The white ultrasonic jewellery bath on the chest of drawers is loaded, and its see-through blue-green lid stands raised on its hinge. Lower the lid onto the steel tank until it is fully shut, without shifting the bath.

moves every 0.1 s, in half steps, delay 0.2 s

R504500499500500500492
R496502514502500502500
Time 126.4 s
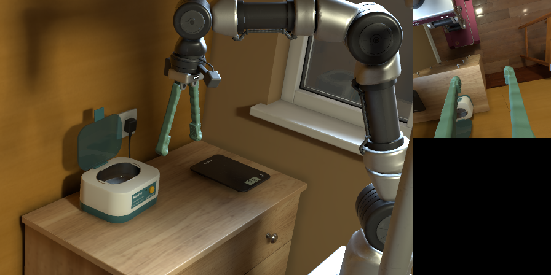C523 R504647570501600500441500419096e593576566

R484510540505498507488
R473516569507498509500
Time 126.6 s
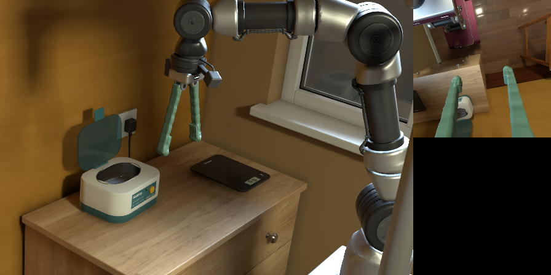C523 R504647570500600500441500419088e593576566

R466520588508498511492
R463522595510498514500
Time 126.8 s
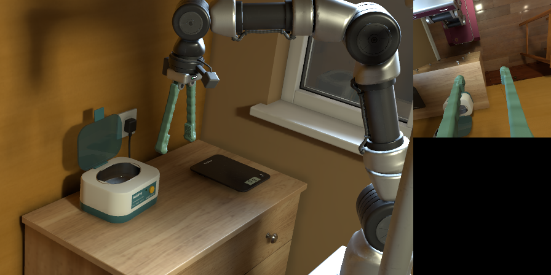C523 R501648576497600502442500419080e593576567

R461524595510498516493
R461522595510498516500
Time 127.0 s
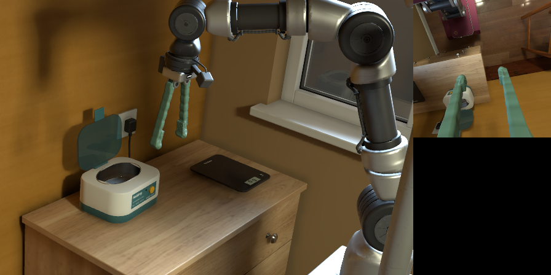C523 R497651586493600504442500418071e591577568

R463522595510498516500
R460522597510498516500
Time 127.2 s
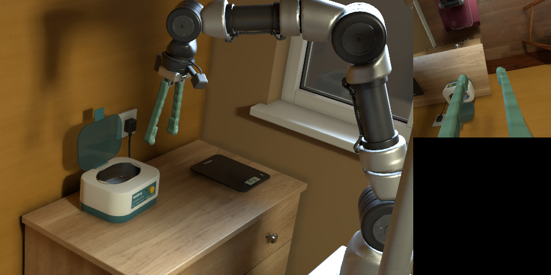C523 R492654597488599508443499418064e589577571

R460522597510498514500
R461522595512498514500
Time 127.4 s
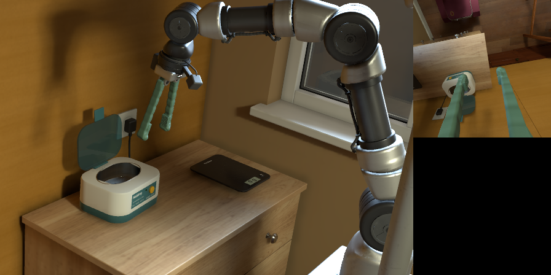C523 R487656608482598511443499418064e586579573

R460522597512498516500
R463522595510498516500
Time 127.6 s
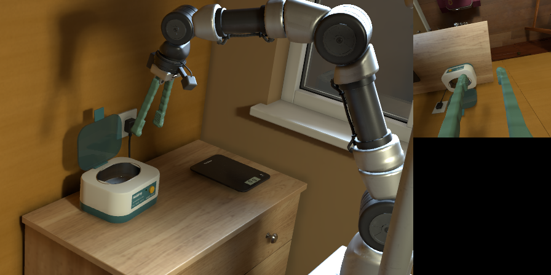C523 R483659618478597514444499417064e583580576

R463522595510498516500
R460522597512498516500
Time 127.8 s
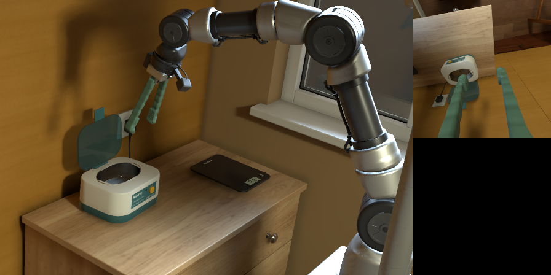C523 R478661629473595517445499417064e579582580

R459520595512498516500
R461522593510498516500
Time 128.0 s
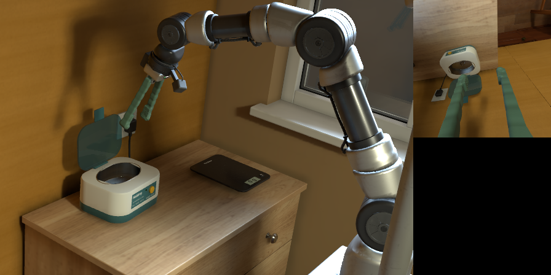C523 R474664640468593520446499416064e576585584

R461522593510498516500
R461522595510498516500
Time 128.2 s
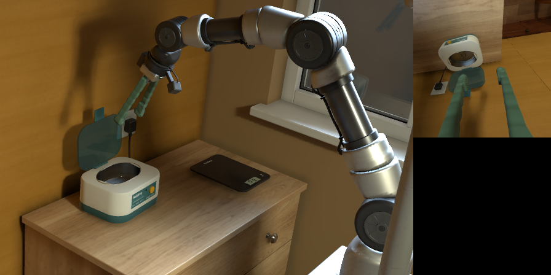C523 R469666651463590523446499416064e573588589

R461522593510498516500
R461522593510498516500
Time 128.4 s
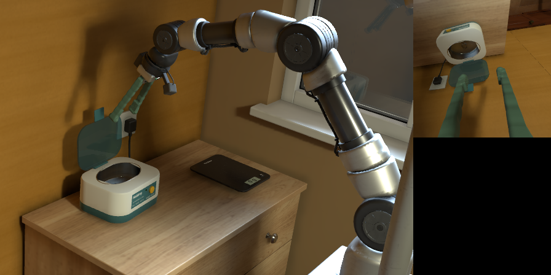C523 R464669662458587526447500415064e569592595

R463520593512498516500
R466518584510498516500
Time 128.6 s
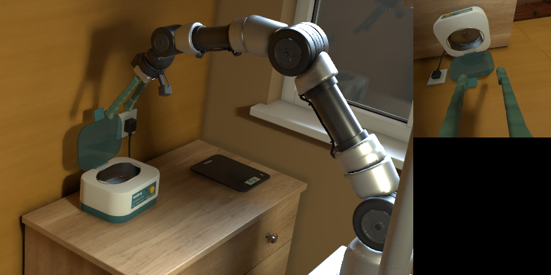C523 R460672672454584528448500415064e566596601

R473516567506498513500
R484508538505498509500
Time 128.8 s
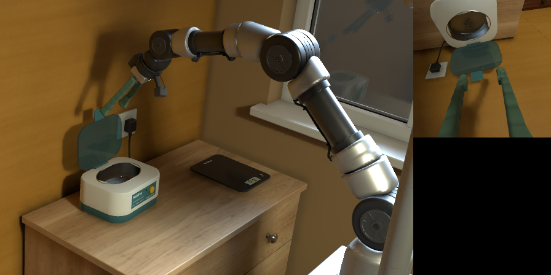C523 R455674683449580531448500414064e563602607

R496502512
hold
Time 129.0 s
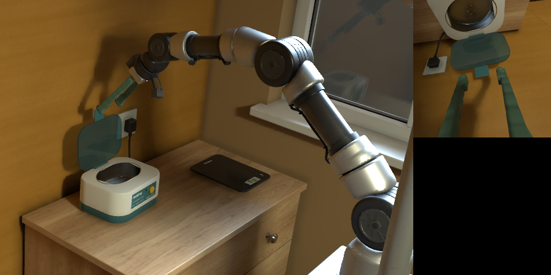C523 R452676690446578532449500414064e561607613

R505496495
hold
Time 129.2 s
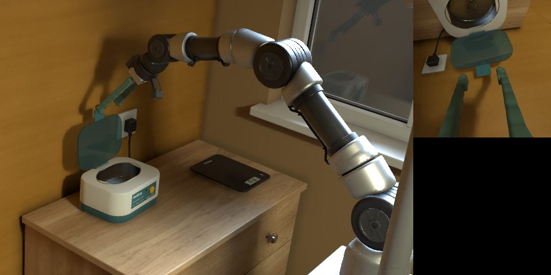C523 R452676691445577532449500414064e561609615

hold
hold
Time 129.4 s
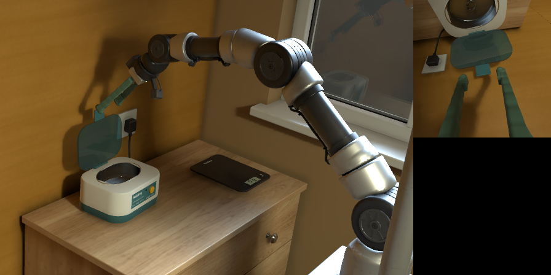C523 R452676691445577532449500414064e561609614

R505496495
R505496495
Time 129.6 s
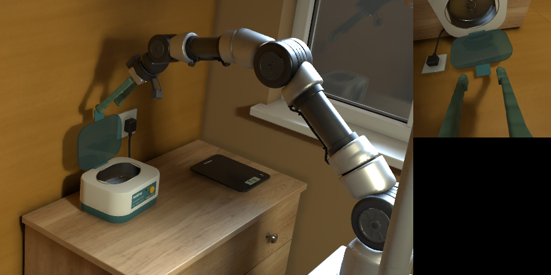C523 R452676691445577532449500414064e561609614

hold
hold
